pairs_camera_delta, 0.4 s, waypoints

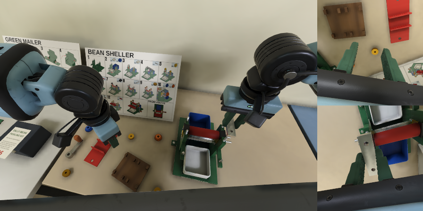R 216 53 393, 0 64 77, -97 -18 16, 21. L -151 102 414, -2 63 77, -67 -58 46, 43. Base. Head -3 50. Camera 1346, 0 -64 -77

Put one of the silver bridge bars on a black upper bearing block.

R: position x=-3 y=+11 z=+8 rotation rx=-0.1 ry=-1.3 rz=-1.1 grip=-20 | L: position x=+1 y=+0 z=+0 | base forward=+0 left=+0 turn_left=+0.0
